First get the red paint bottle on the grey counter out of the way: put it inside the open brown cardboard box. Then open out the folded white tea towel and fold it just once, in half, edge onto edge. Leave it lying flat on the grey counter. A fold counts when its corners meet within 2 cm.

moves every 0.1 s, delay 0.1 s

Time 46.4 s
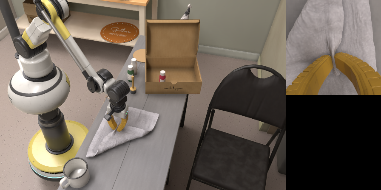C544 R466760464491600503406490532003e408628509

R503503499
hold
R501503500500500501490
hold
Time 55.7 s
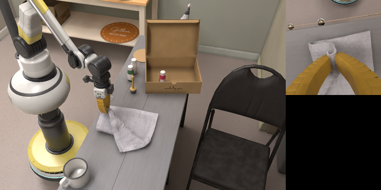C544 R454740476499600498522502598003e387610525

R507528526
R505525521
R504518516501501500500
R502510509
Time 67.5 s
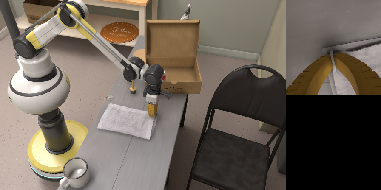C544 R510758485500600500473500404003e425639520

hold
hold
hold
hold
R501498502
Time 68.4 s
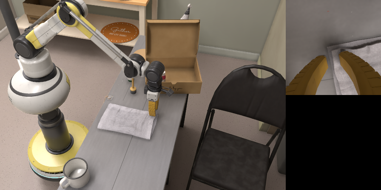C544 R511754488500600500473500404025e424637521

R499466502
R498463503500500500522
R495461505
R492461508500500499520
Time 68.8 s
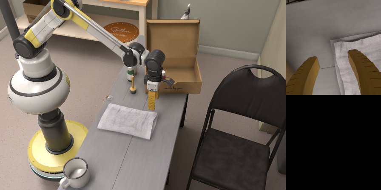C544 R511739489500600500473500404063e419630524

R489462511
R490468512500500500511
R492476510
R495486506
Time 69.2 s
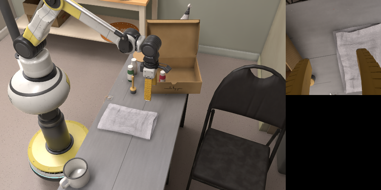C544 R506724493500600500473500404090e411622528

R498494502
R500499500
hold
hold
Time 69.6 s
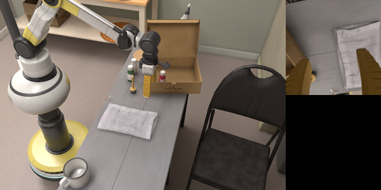C544 R506722494500600500473500404090e408620529

R501508497501500500488
R502517493501500500463
R503527488500500500500
R503534485500500500460
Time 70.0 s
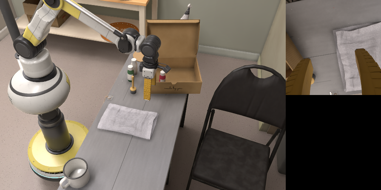C544 R506727492500600501473501404076e410621528

R504541483500500500460
R505544481500500500460
R506543484500500500467
R506541487
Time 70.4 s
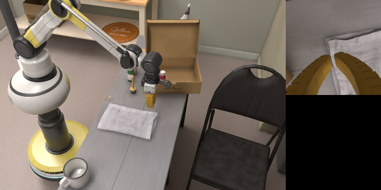C544 R508744485500600501473501404000e417629523

R508535495
R509527503499500500500
R507520506
R504515504
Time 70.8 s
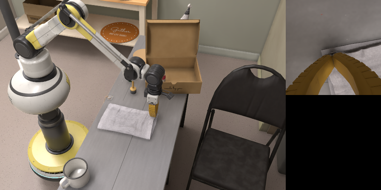C544 R511757484500600500473500404000e425639519

R501508501
hold
hold
hold
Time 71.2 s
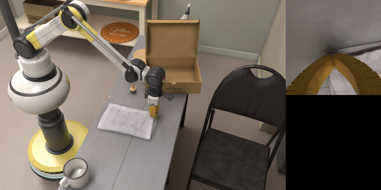C544 R512760484500600500473500404000e426641519

hold
R500493501
R497483501
R484477504
R469478507
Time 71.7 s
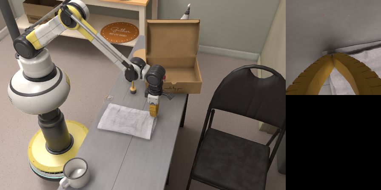C544 R512757484500600500473500404000e425639520

R456485510
R449492511
R447496511
R446497511
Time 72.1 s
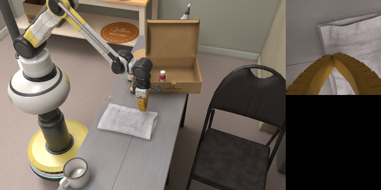C544 R495750488501600500473500404000e414626523

R450499511
R451501511
R453503512
R457503512
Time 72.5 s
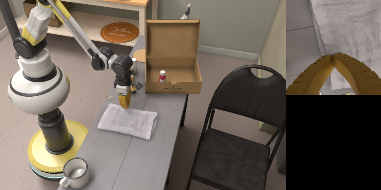C544 R474750492501600500473500404000e402617526

R465504509
R475503506
R487502503
hold
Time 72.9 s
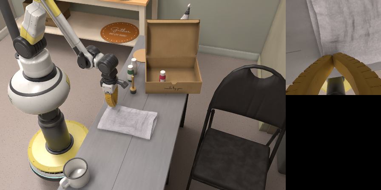C544 R459751496501600500473500404000e396613528

hold
R500500500
R499501500
R498509500
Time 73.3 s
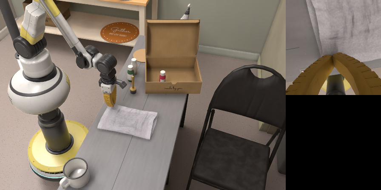C544 R458751496500600500473500404000e395613528

R498517501
R498518506
R497514510
R496511510
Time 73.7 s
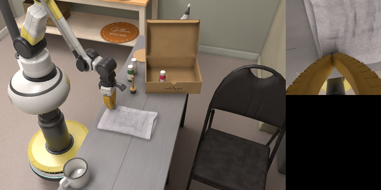C544 R457757497500600500473500404000e399615526

R497509507
R499506504
R500503503
hold
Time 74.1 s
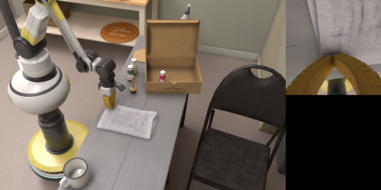C544 R456760500501600500473500404000e401616526

hold
hold
R500495500
R501486500501500500510
R504478500500500500508
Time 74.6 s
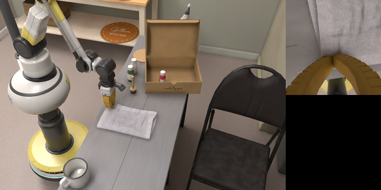C544 R456759500500600500473500404000e401616527

R509473499500500500523
R518473497
R525475495500500500531
R529477495
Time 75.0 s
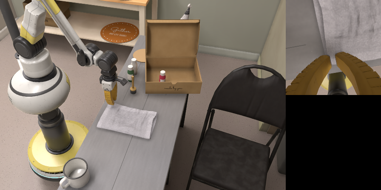C544 R460749500500600500473500404016e394612530

R529479495500500499511
R524484496
R518489497
R509494499
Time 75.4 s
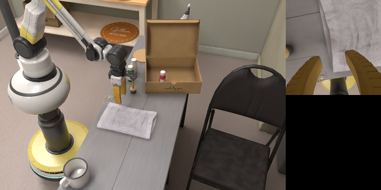C544 R471740498500600500473500404050e395611531

R503498499
hold
hold
R498494501500500500508
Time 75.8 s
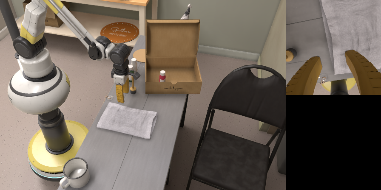C544 R473739498500600500473500404050e395612531

R496486501500500500525
R494477502
R493471502500500500540
R492468503500500500540
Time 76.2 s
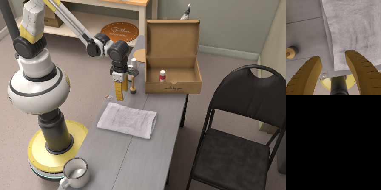C544 R472734498500600500473501404050e391609533

R492469502500500500534
R494476502
R495482501
R498491501
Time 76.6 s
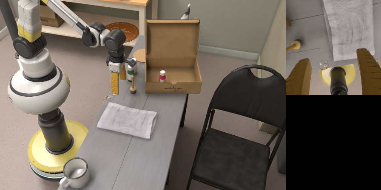C544 R469721499500600500473501404091e382606537

hold
hold
hold
hold
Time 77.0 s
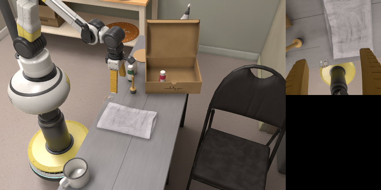C544 R469719499500600500473501404100e380605538

hold
hold
hold
hold
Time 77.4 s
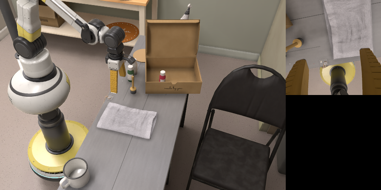C544 R469719499500600500473501404100e380605538

hold
hold
hold
hold
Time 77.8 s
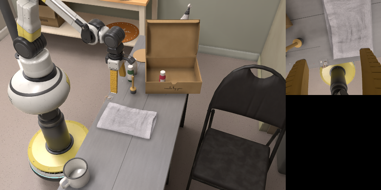C544 R469719499500600500473501404100e380605538

done
